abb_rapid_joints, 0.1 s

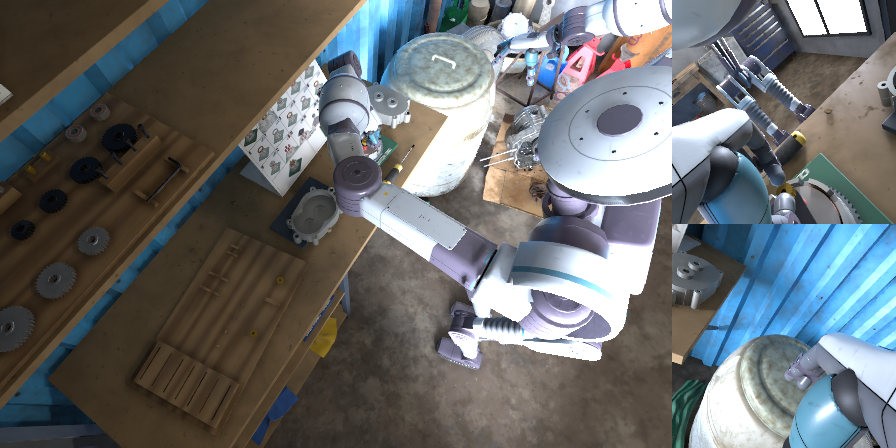R joints 62 140 -78 133 66 -11 48, 299 -654 151, -1 0 -100, 94 -35 0, 119, tips 21 -14 152, 30 130 154, 6 130 155. L joints 112 -8 -94 56 115 -112 -134, 654 -214 96, -2 -1 -100, 92 -38 -1, 4, tips 27 -41 133, 27 -75 135, 9 -55 79. Torso joints 447. Base. Camera 324 556 1185, 23 -37 -90, -89 -44 -5
T_ROB_R: MoveAbsJ [62.1,139.7,-78.2,132.6,65.7,-11.0,48.3], vmax, fine, tool0;
T_ROB_R: g_MoveTo 119.0;
T_ROB_R: Set_thumb [21.3,-13.6,151.9];
T_ROB_R: Set_index [29.9,129.6,153.6];
T_ROB_R: Set_middle [5.8,130.3,154.5];
T_ROB_L: MoveAbsJ [111.9,-8.4,-94.1,55.8,115.2,-111.6,-134.4], vmax, fine, tool0;
T_ROB_L: g_MoveTo 3.7;
T_ROB_L: Set_thumb [27.1,-41.0,133.0];
T_ROB_L: Set_index [26.6,-74.8,135.3];
T_ROB_L: Set_middle [9.0,-55.4,78.8];
Set_torso [446.8];
Set_base [0.0,0.0,0.0];

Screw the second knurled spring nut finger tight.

T_ROB_R: MoveAbsJ [62.0,139.7,-78.2,132.6,65.8,-10.9,48.2], vmax, fine, tool0;
T_ROB_R: Set_thumb [21.2,-13.5,151.9];
T_ROB_L: MoveAbsJ [112.0,-8.6,-94.6,55.8,114.8,-111.7,-134.2], vmax, fine, tool0;
T_ROB_L: g_MoveTo 0.0;
T_ROB_L: Set_thumb [25.6,-52.9,128.4];
T_ROB_L: Set_index [28.6,-63.1,129.1];
T_ROB_L: Set_middle [9.0,-55.4,78.7];
